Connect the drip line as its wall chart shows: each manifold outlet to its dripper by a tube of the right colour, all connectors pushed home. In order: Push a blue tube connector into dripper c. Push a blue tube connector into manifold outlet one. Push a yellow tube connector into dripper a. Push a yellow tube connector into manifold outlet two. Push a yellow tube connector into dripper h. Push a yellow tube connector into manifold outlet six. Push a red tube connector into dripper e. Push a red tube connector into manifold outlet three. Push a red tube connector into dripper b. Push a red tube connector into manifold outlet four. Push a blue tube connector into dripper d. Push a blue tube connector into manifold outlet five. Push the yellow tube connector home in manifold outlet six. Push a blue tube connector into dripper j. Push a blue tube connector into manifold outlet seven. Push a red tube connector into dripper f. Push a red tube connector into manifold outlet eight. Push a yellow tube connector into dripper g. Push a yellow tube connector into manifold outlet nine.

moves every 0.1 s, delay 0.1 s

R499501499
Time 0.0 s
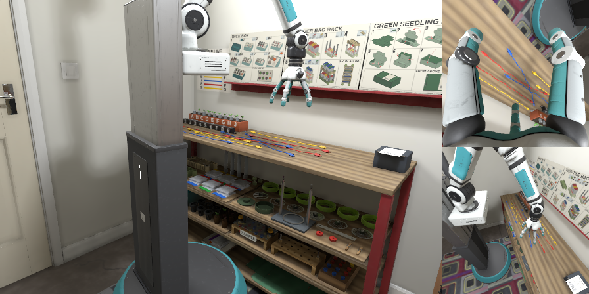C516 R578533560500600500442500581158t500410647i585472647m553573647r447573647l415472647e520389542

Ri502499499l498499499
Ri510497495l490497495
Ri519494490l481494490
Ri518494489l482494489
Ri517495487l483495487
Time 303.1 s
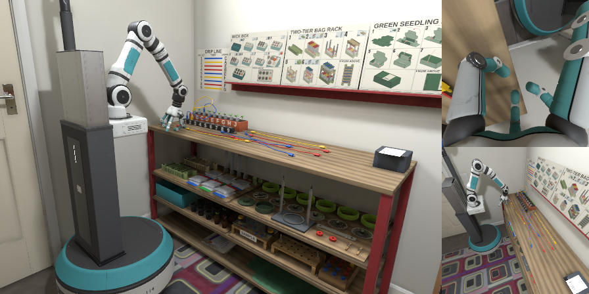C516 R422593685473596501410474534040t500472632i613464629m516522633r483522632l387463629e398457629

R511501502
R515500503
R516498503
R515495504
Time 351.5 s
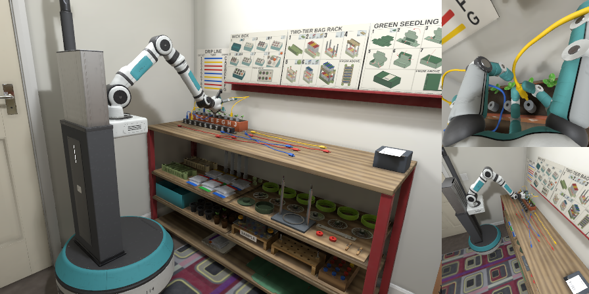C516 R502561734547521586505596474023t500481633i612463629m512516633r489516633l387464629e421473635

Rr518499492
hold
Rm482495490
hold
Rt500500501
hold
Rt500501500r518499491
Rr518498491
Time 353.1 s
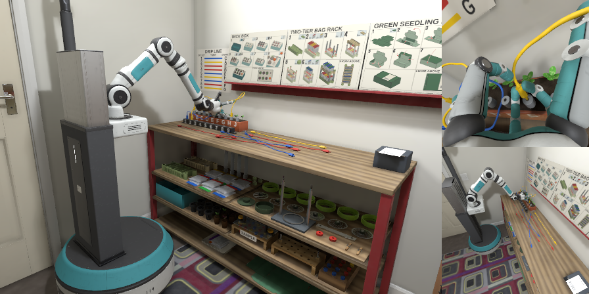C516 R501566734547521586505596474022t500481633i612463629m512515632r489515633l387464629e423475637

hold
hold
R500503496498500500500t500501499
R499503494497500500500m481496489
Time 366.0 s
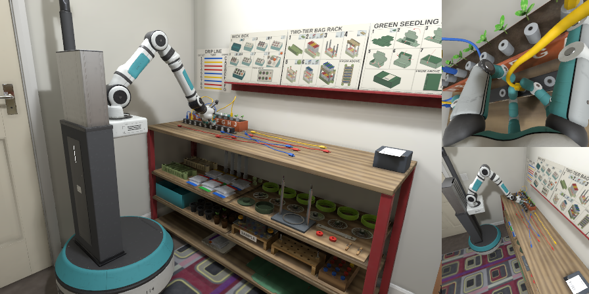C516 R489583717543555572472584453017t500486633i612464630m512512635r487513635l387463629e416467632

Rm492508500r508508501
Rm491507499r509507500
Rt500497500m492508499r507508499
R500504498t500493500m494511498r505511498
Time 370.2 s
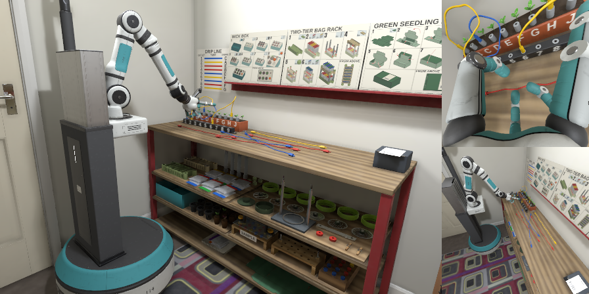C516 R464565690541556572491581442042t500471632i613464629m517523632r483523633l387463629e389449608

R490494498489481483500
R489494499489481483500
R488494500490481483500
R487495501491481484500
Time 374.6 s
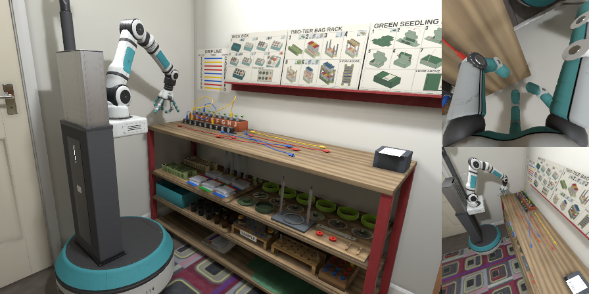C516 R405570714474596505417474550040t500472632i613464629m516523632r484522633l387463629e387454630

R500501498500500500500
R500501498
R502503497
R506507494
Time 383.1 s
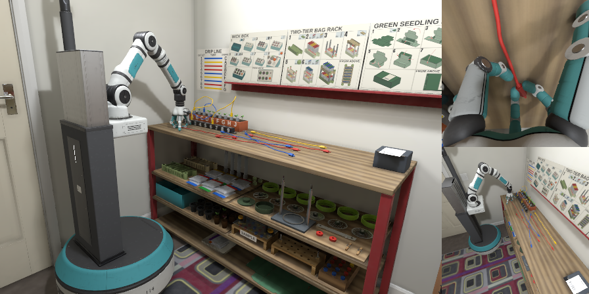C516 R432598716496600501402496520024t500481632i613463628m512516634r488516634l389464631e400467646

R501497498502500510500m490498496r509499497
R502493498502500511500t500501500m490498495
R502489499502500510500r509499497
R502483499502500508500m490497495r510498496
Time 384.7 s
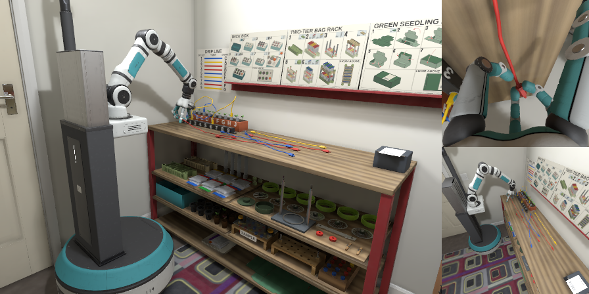C516 R433582715472596505406472518022t500481633i613463629m512515633r488515633l389464631e404465640

R490482498501493486500r511498495
R484475497502491482500r512498495
R480468496504489479500m487496493
R478465496505487478500
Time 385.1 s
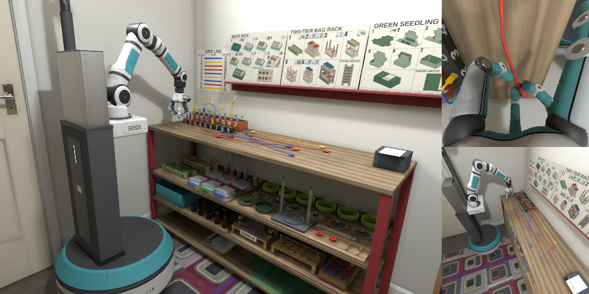C516 R427571715498600506400498504022t500481633i613463629m512515633r488515633l389464631e390456631

R476463496507487478500
R476463496509487479500
R476461495511486480500m487497492
R477460495512485481500m486497492l498499498
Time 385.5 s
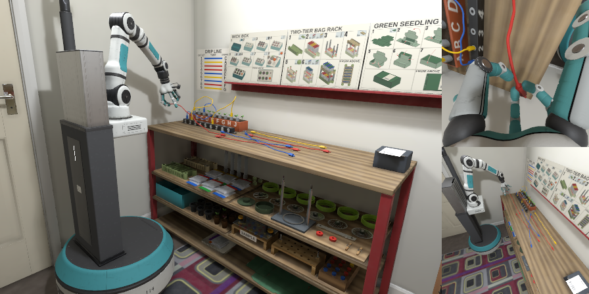C516 R417555714528594521406531486022t500481633i613463629m512515633r488515633l389464631e377448612

R479459496513486482500
R482459498514486483500
R490459500514487483500r513498495
R501462503514490483500
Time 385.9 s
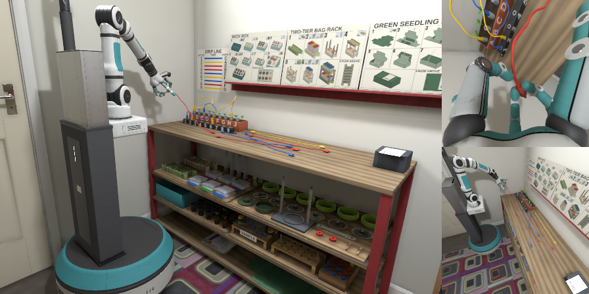C516 R410536715545577546422559477022t500481633i613463629m512515632r488515633l387463629e371447591

R516471507511493483500t500501499r513498494
R529482511507496483500
R540494513503499484500m486497493
R546504513500501486500
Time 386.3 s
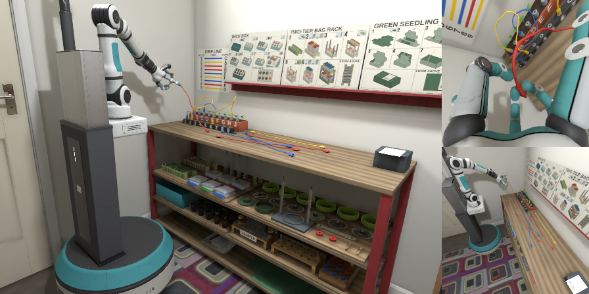C516 R421527720558559556441578479022t500482632i613463629m512515632r488515633l387463629e371447591

R548511512498503487500m485497492
R548515511498503488500
R548517511497503488500r514499494
R548519511497502488500
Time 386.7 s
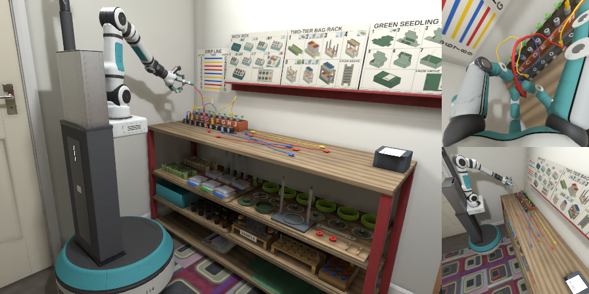C516 R442532725569550552455586477022t500482632i613463629m512515632r488515633l387463629e375447607

R547520511497502488500
R547520510497502488500t500500499
R547522510498501488500
R546523510499500488500m484497493
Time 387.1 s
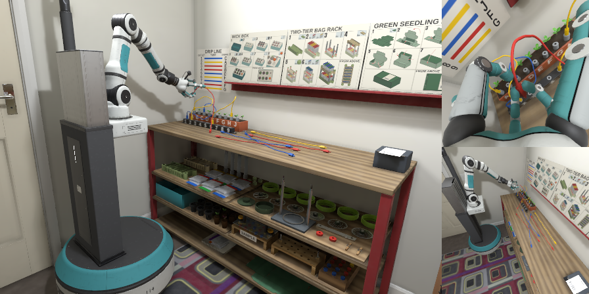C516 R460539730577542549468591473022t500481632i613463629m512515632r488515633l387463629e381450619

R546524510500499488500t500501500
R545524510500498488500m484497492
R543526511501496488500
R540526511502495488500
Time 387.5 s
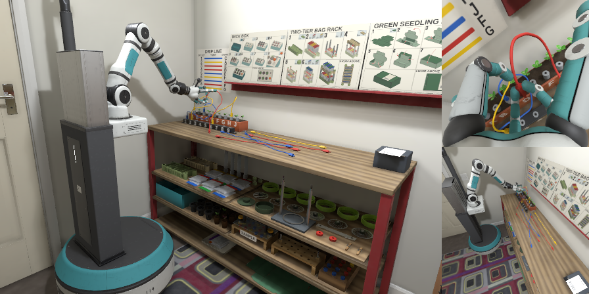C516 R481550735582527551487595471022t500481632i613463629m512515633r488515633l387463629e396461638

R533524510502495491500r515499494
R524521508502496494500
R515515505502498496500
R508510501m483498491
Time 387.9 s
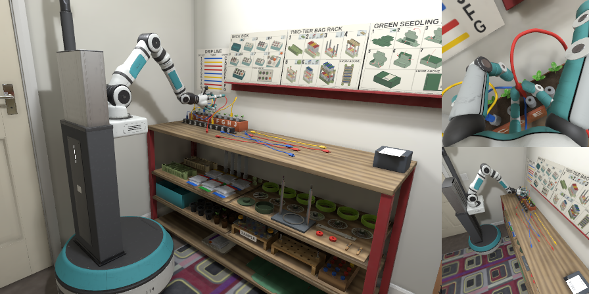C516 R492559740581518556498596473022t500481632i613463629m512515633r488515633l387463629e406470646

R503504499r515499493
hold
hold
hold
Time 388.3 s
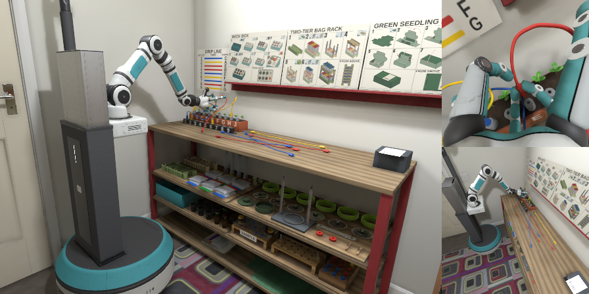C516 R493559740581517556498596473022t500482632i613463629m512515633r488515633l387463629e407471647

hold
Rt500500501
Rr516499493
hold
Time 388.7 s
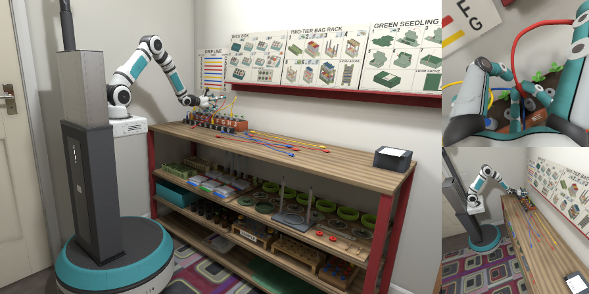C516 R493559740581517556498596473022t500481633i613463629m512515633r488515633l387463629e407471647

hold
Rt500501499m483498490
R500503499
R500507499
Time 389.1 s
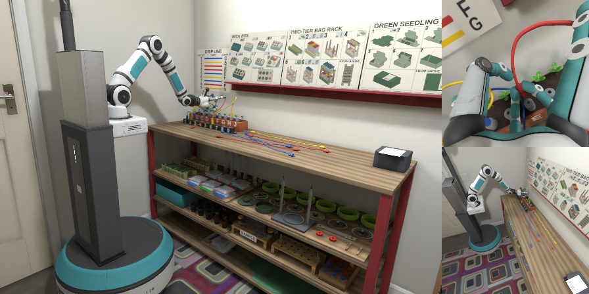C516 R493560740581517556498596473022t500482633i613463629m512515632r488515633l387463629e407472647

R500510499
R499511498
R499511498m482498491
R500508498
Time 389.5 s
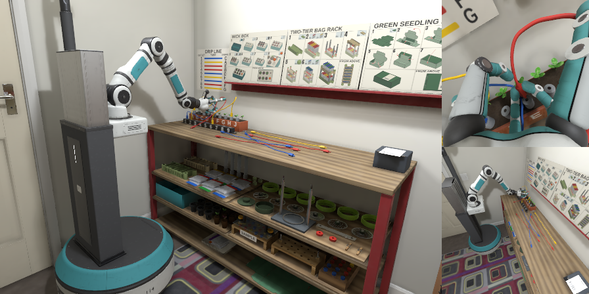C516 R493564740581517556498596473022t500482633i613463629m512515632r488515633l387463629e408474649

R500506498t500500499r516499492l500501500
R500505498r517499492
R500505499
Rm482497491l497502497
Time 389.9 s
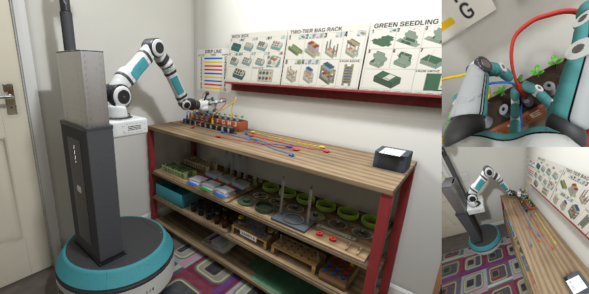C516 R493566740581517556498597474022t500481632i613463629m512515632r489515632l390462631e408475650

R500503498l495502496
Rl494501495
Rl494501494
Rt500500501r517500493l496502496
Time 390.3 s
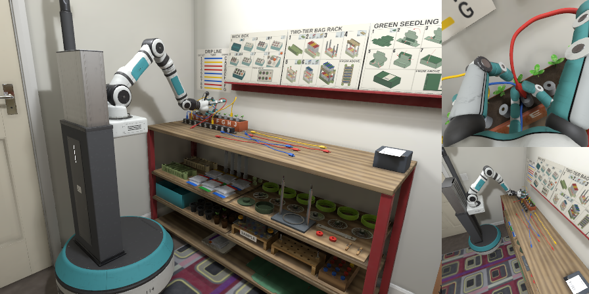C516 R493566740581517556497597474022t500481632i613463629m512515632r489515632l387462629e409475650

Rl497503497
Rt500501500m481498491l496502496
Rl495502494
R500503498499499500500l495502494
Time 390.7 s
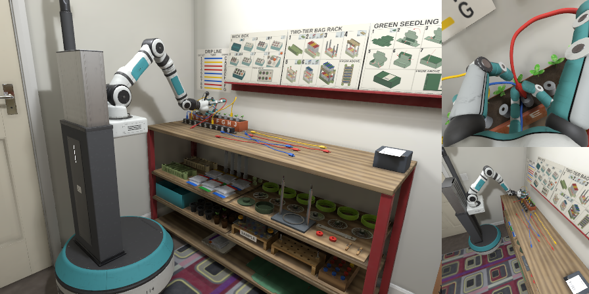C516 R493566740581517556497597474022t500481633i613463629m512515633r489515632l388463630e408475650

R499504498497499503500m481497490l495501493
R498505497496500505500l494501492
R498505496495500506500l493501491
R498506496495500507500l493501491
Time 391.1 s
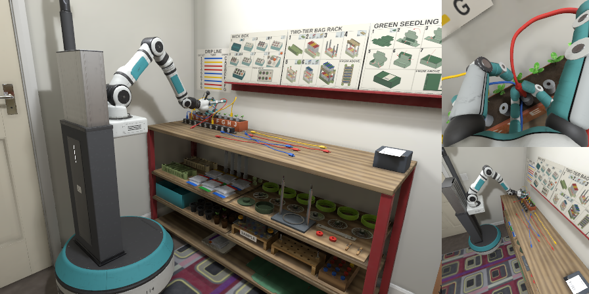C516 R493566740580523556492596472022t500481633i613463629m511515633r488515633l386463628e408473649

R498507496495500507500m481498490l493500491
R497508496495500506500r518500492l494500491
R497508497l494500492
R498508499l495500492
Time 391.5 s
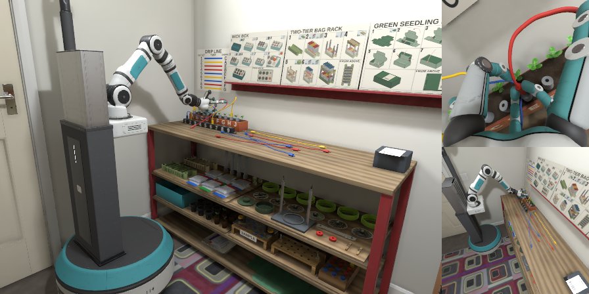C516 R492567740577533554483593467020t500482632i613463629m511514632r489515632l383462624e407471647

R500509499l495501492
R501509498m480501492l495501493
R501509496499499500500r517502494l496501493
R500508495l496501494
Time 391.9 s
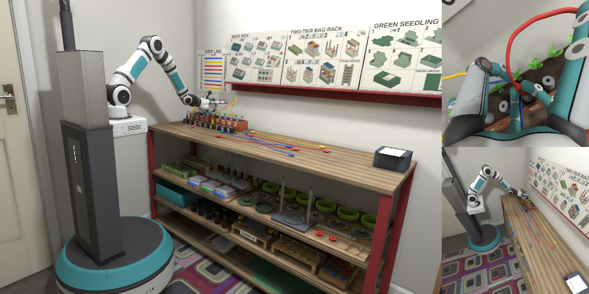C516 R493568740577533554483593467019t500482633i613463629m511512631r489513631l381461623e407472647

R499508496m480503494r518503495l496501494
Rt500499500m480504494r518504495l496502494
Rm480505494l497502495
R499508497t500500499r519505495l497502495
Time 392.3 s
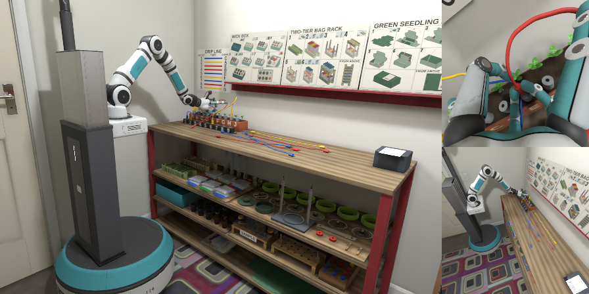C516 R493568740577534554482593468019t500481633i613463629m511512631r488513631l381461623e407472647

Rm480506494l497502495
Rr519506495l497502495
Rm480507495r519506496l496502495
R499508497t500497500m481510495r517509496l496502495
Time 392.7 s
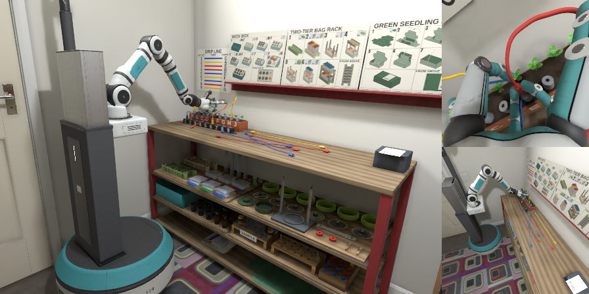C516 R493568740577534554482593467019t500481632i613463629m511512631r489513631l382462624e407472647

R499506497t500492500m484514495r515513496l496502494
R499505497t500488500m486518496r512517497l496501494
R499503497t500487500m489521496r509520497l497501495
R499502497t500494500m491517496r508518497l497500495
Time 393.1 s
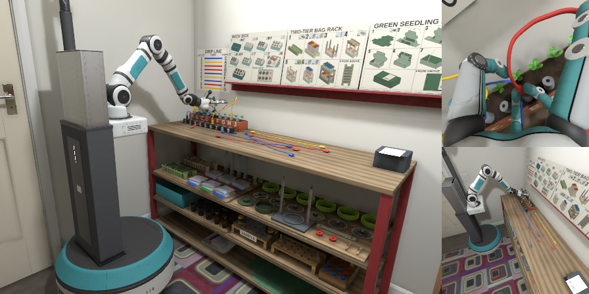C516 R493567740577534554482593467042t500469632i613463629m511528631r488523631l382462624e407471647

R499502497m491512495r508515497l497500495
R499504496m491507497r506512499l497499494
R499504495t500501500m492504497r505510500l497499494
R498504495m493502498r505508501l501499500
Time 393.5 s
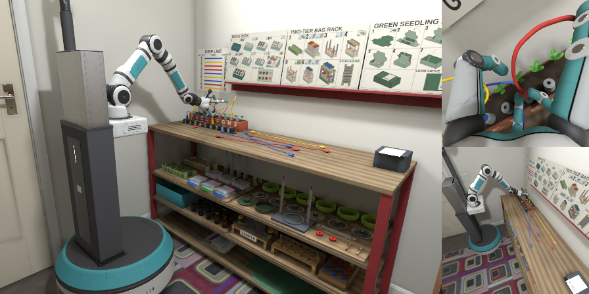C516 R493566740577533554483593467052t500468632i613463629m511535631r487530630l382464624e407471646

Rm494500498r505507501l503499503
Rm494499498r504506501l503499503
R499503496m495498498r504504501l502500502
R499503496m496497499r503503502l502500502
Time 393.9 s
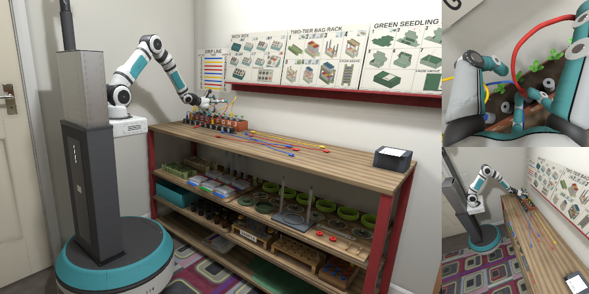C516 R493566740577533554483593466052t500468632i613463629m511534632r486531632l385463627e407470646

Rm497496499
Rm497495498r502502501
Rm498495499r502501501
Rm498495498r501501500l501501501
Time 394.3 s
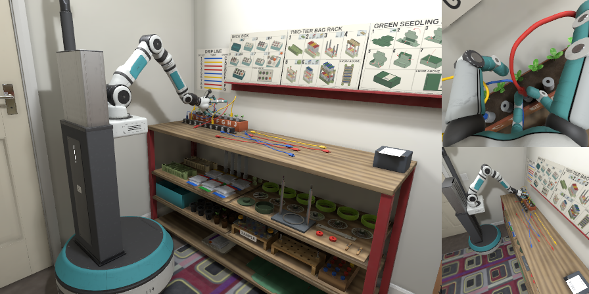C516 R493566740577534554483593466049t500468632i613463629m512531632r486530633l387463629e406470646

Rm499495498r501500500
Rm500495498r500501500
Rm501496499r500500501
Rm501497500r501501500l500501500
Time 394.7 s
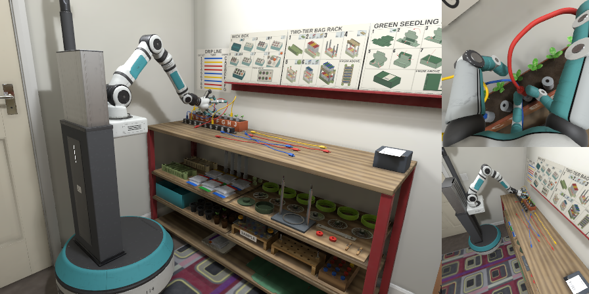C516 R493566740577534554483593466047t500468632i613463629m513527631r485529633l388463630e406470646

Rm502498500r501500500
Rm504498500l499502499
Rm504500501r500499499
Rm503501501
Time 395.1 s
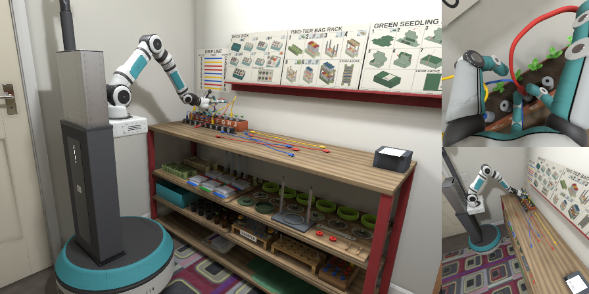C516 R493566740577534554483593466046t500468632i613463629m517524632r485528633l388464629e407470646

Rm502501501r499499499
R500500498r499499500l500501500
R501498498500501503500r498498500l500501501
R502495498500502507500r498498500
R503492498499503512500l500500501
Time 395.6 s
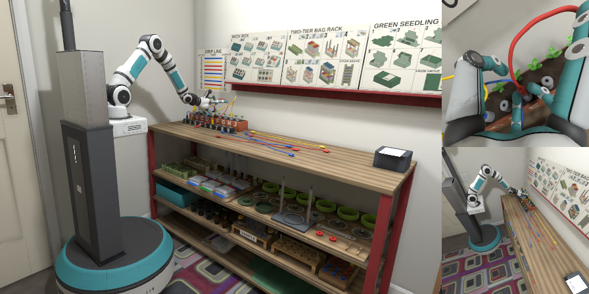C516 R493566739576537553479592466047t500468632i613463629m518525632r483527633l387464629e406469645

R503490498499504515500r499499500l500499500
R503491498500504514500
R502493498500503511500t500501500m499499500r501498500
R501497498500502507500t500504500m497496500r503496500
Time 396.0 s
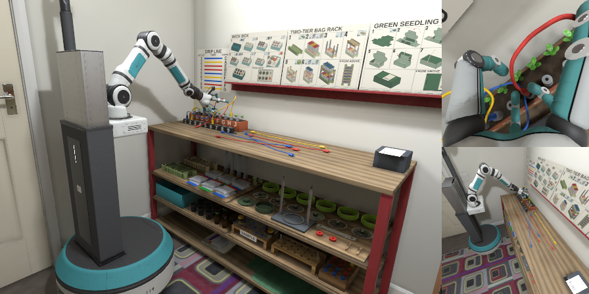C516 R494563739571550549462587468047t500468632i613463629m518525632r482525633l387464629e405466642

Rt500508500r503496500
R500501498t500508500m497496500r503496500
Rm497496500r503496500
Rt500501499i500500501m499499499r501499499
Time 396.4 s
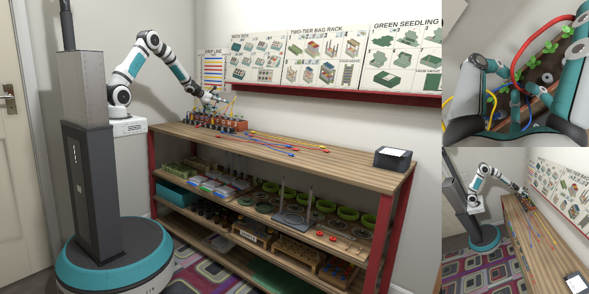C516 R494562739569554548456584468034t500477632i613463629m515521633r485521633l387464629e405466641

R500502498t500504497i497501503m497496497r503496497l503501502
R499504497t500502500i500500501m499498500r502498500l501500500
R499506497t500505501m497496501r503495501l499499499
R499508497t500502502m497496502r502497502
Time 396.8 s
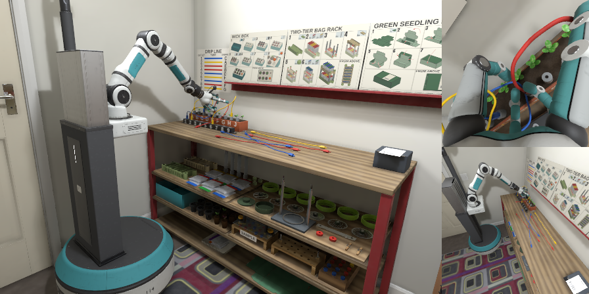C516 R493563739569554548456584468027t500480631i613463629m513518631r487518632l389464630e405466641

R499508497t500503501r502496501
R499508497t500504501m497496500r503496500
R499508497t500503498i501500499m498497498r502497498l501501501
R499509497t500508494i498501502m495494495r506494495l504501504
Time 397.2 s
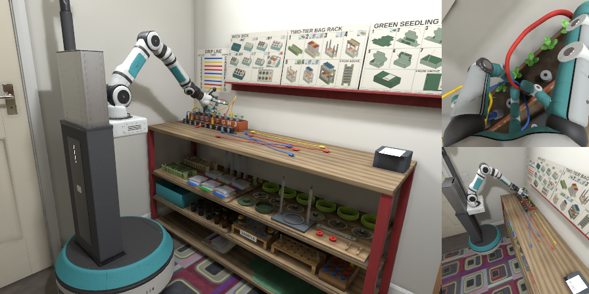C516 R493566739569554548456584468014t500485632i611464631m510511632r490511632l387463629e405467642

R499509498t500511492i495502504m493493493r507493493l506502506
R500510498t500507496i493502506m493496496r506496496l506502505
R500510498t500501500i494502505m495500499r505500499l507502506
R500510498t500497504i494502505m497504503r503504503l508503506
